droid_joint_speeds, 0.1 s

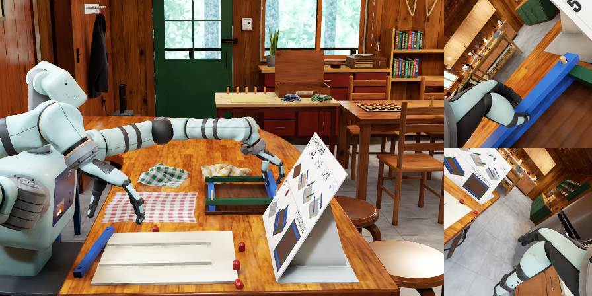R joints 76 136 -45 119 138 -82 49, 360 -440 1243, 0 0 -100, 98 -17 0, 81, tips 13 -10 103, 18 89 104, 3 90 105. L joints 86 62 -67 64 97 -72 45, 703 342 1061, -2 1 -100, -100 -4 2, 15, tips 13 -26 105, 18 -53 105, 3 -53 105. Torso joints 260. Base. Camera 591 -1436 1626, -3 97 -24, 100 3 0

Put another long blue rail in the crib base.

[0.00, 0.00, 0.00, 0.00, 0.00, 0.00, 0.00, 0.00, 0.000, 0.000, 0.000, 0.000, 0.000, 0.000, 0.000, 0.000, 0.000, -0.01, 0.00, 0.00, 0.00, -0.01, 0.01, 0.00, 0.99, 0.000, 0.037, 0.012, 0.002, -0.023, 0.010, -0.001, -0.017, 0.008, 0.000, 0.000, 0.000, 0.00]
